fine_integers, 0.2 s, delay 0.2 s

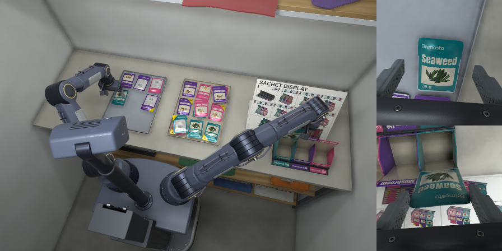R 399 -634 240, 8 0 -100, -1 100 0, 80. L 510 340 84, 0 0 -100, -4 100 0, 92. Base. Camera -187 -321 1305, 43 15 -89, 22 -97 -5
39940,-63429,23955,-96,30648,16,7950,50951,34036,8392,-560,31397,-51,9206,0,0,0

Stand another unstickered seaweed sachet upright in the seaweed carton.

40170,-63435,18438,-87,30738,-23,7762,52183,33933,3528,-563,31405,-46,8506,0,-1,1
